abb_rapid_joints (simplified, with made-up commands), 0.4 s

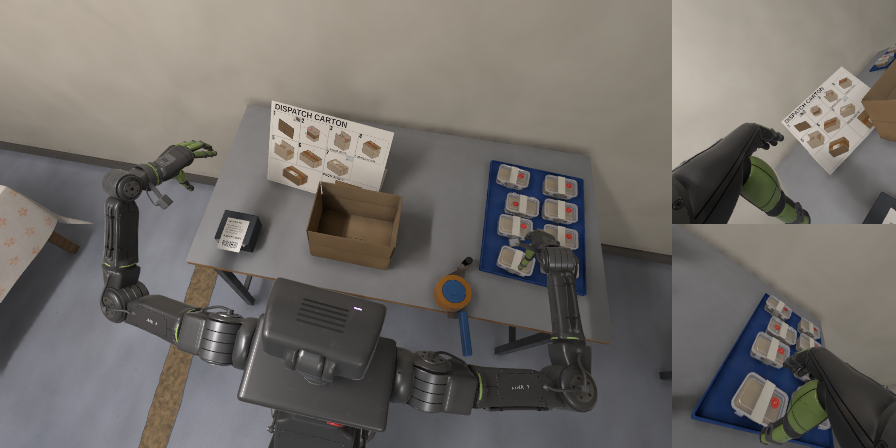R joints 30 79 -28 90 66 -58 24, 488 -537 921, 0 -1 -100, 97 -26 0, 90, tips 15 -6 124, 21 99 126, 4 99 125, -12 100 121, -28 98 106. L joints 17 71 22 100 94 -72 -17, 467 442 1123, 38 -18 -91, -83 38 -41, 96, tips 15 13 123, 21 -105 124, 4 -106 125, -13 -107 122, -28 -104 102. Torso joints 400. Base. Camera -28 -45 1977, 42 9 -90, 19 -98 0
T_ROB_R: MoveAbsJ [30.0,79.1,-27.9,89.9,66.3,-58.1,23.6], v10, fine, tool0;
T_ROB_R: g_MoveTo 90.1;
T_ROB_R: Set_thumb [15.0,-5.9,124.3];
T_ROB_R: Set_index [21.0,99.3,125.7];
T_ROB_R: Set_middle [3.8,99.3,125.0];
T_ROB_R: Set_ring [-12.4,99.7,121.4];
T_ROB_R: Set_little [-27.5,97.6,105.8];
T_ROB_L: MoveAbsJ [16.9,70.8,22.0,99.7,94.2,-72.1,-16.9], v10, fine, tool0;
T_ROB_L: g_MoveTo 96.0;
T_ROB_L: Set_thumb [15.0,12.5,122.6];
T_ROB_L: Set_index [21.4,-105.4,124.3];
T_ROB_L: Set_middle [4.4,-106.4,125.1];
T_ROB_L: Set_ring [-12.7,-106.9,121.7];
T_ROB_L: Set_little [-28.1,-104.3,101.9];
Set_torso [400.5];
Set_base [0.0,0.0,0.0];

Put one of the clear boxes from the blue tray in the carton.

T_ROB_R: MoveAbsJ [25.9,76.7,-29.7,88.0,63.1,-52.2,25.0], v150, fine, tool0;
T_ROB_R: Set_thumb [15.0,-5.8,124.3];
T_ROB_R: Set_index [20.9,98.6,125.7];
T_ROB_R: Set_middle [3.9,99.4,125.0];
T_ROB_R: Set_ring [-12.4,99.3,121.2];
T_ROB_R: Set_little [-27.9,99.6,104.8];
T_ROB_L: MoveAbsJ [16.9,70.9,22.0,99.7,94.2,-72.1,-16.9], v10, fine, tool0;
T_ROB_L: Set_thumb [15.0,12.2,123.0];
T_ROB_L: Set_index [21.4,-105.4,124.5];
T_ROB_L: Set_middle [4.4,-106.1,125.1];
T_ROB_L: Set_ring [-12.6,-106.5,121.6];
T_ROB_L: Set_little [-28.0,-103.8,102.3];
Set_base [-0.2,-0.2,0.0];
